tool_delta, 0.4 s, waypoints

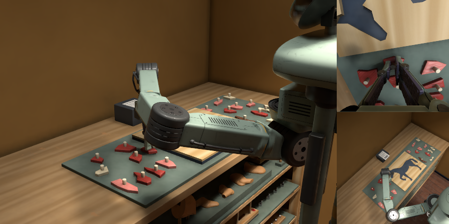R -68 570 1254, 1 100 -1, 64 -1 -77, 10. Base. Camera 617, 0 34 94, 100 0 0

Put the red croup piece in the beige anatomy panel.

R508498457500500496490 B500500500
